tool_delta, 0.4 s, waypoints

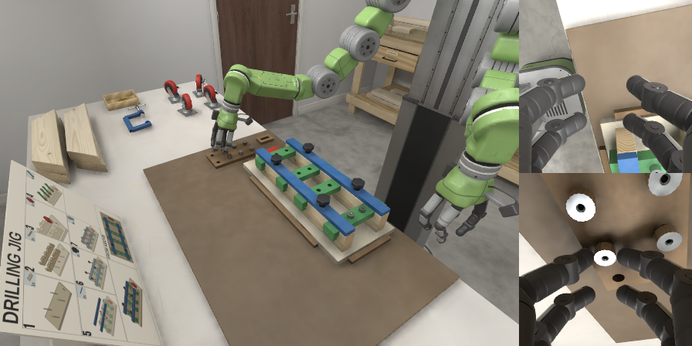R -156 573 903, -33 94 -8, 24 0 -97, 18, tips 18 -16 147, 18 18 147, -18 17 147, -18 -17 146. L 379 470 417, 0 100 0, -94 0 -34, 33, tips 19 24 147, 18 -25 147, -18 -24 147, -18 24 147. Base. Camera 1481, -1 61 79, 100 1 0

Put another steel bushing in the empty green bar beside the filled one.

R500500500500500501482t500532481i500457473m500456472r500543473 L500500500500501501500t500500500i500499501m500500499r500501500 B500500500
